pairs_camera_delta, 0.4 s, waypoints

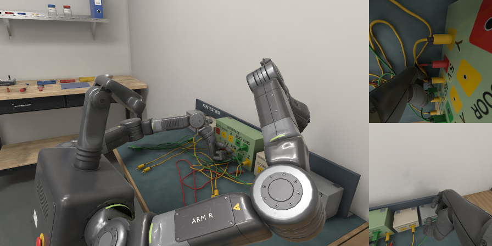R 309 12 720, 5 62 78, 99 6 -10, 14, tips 17 26 106, 17 67 108, 6 44 74, -10 41 66, -22 39 60. L 213 147 1021, 88 34 -32, 23 -91 -33, 0, tips 10 -38 124, 16 -61 127, 6 -45 62, -10 -43 55, -22 -42 51. Base. Camera 531, 2 -94 -35

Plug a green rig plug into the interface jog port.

R: position x=+1 y=+0 z=+1 rotation rx=+0.0 ry=+0.0 rz=+0.1 grip=-1 index index_x=+0 index_y=+0 index_z=+0 middle middle_x=+0 middle_y=+0 middle_z=+0 ring ring_x=+0 ring_y=+0 ring_z=-1 little little_x=+0 little_y=+0 little_z=+0 | L: position x=+6 y=-2 z=+0 rotation rx=+0.3 ry=+0.1 rz=-0.7 thumb thumb_x=+8 thumb_y=-24 thumb_z=-10 index index_x=+4 index_y=+29 index_z=-13 middle middle_x=+0 middle_y=+0 middle_z=+0 ring ring_x=+0 ring_y=+0 ring_z=+0 little little_x=+1 little_y=+1 little_z=+0 | base forward=+0 left=+0 turn_left=+0.0
